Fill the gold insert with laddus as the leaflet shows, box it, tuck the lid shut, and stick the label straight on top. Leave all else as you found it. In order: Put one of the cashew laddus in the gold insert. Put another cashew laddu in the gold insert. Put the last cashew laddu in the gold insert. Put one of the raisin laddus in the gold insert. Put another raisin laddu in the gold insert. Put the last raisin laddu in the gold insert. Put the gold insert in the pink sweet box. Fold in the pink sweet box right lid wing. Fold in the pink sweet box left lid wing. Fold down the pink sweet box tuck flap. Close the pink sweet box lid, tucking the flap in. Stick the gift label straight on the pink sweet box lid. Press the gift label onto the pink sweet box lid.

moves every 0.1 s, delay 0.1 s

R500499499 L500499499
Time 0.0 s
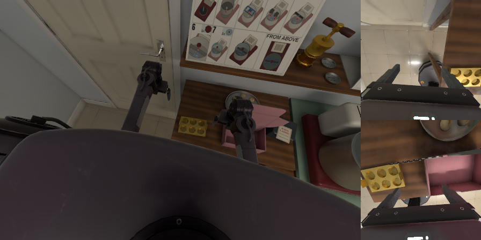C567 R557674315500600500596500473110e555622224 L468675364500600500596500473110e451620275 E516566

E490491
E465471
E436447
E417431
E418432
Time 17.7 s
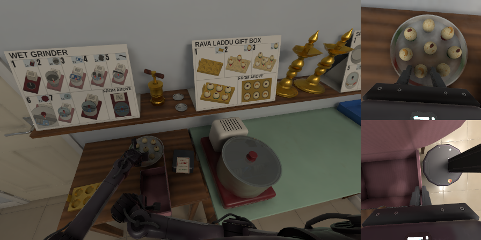C546 R466685281520598504519500402006e541626257 L441696357493588546599500515046e424622247 E491546

hold
L501499500500500501497
hold
L501499499500500500497
hold
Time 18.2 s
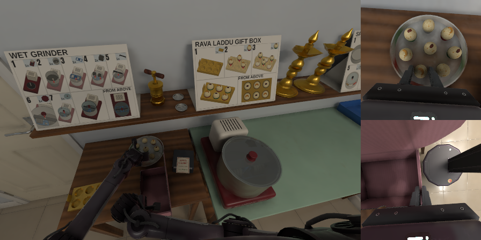C546 R466685281520598504519500402006e541626257 L441696358492588546599500515040e424622248 E491546

L501499499500500500497
hold
L501491499
L501476499
L495468496
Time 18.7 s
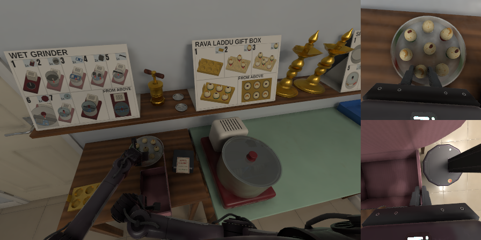C546 R466685281521598504519500402006e541626257 L441693357493589546599500515036e424622247 E491546

L485471488500499500500
L474481480500498500500
L466493474500497500500e485500474
L461500470500496500500
L459501469500497500500
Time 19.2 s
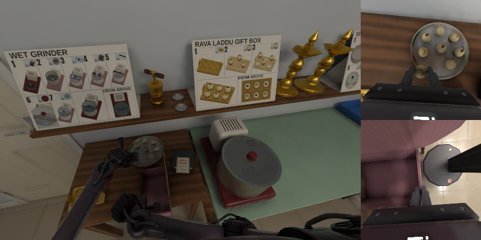C546 R466685281520598504519500402006e541626257 L428683348491588546598500519036e418623236 E491546

L459501469500497500500
L460501470500496501500
L460502469500496501500
L459502469500497500500
L459501470500497500500
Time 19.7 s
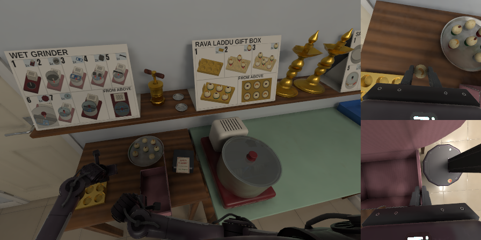C546 R466685281520598504519500402006e541626257 L405684331488588545597500525036e413621220 E491546

L459501470500496500500
L460501469500496500500
L460501469500497500500
L470501476500497501500e491491487
L486500488
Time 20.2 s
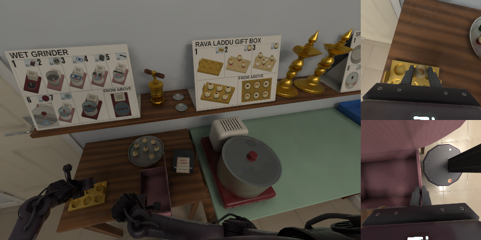C546 R466685281521598504519500402006e542626257 L382685315485588545595500532036e409617207 E491546

hold
hold
hold
hold
L501506499
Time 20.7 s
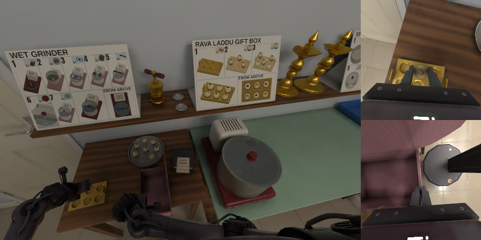C546 R466685281520598504519500402006e542626257 L380685313484588544595500533036e408615205 E491546

L501512499
L501514500
L501514500
L502514500
L501512501
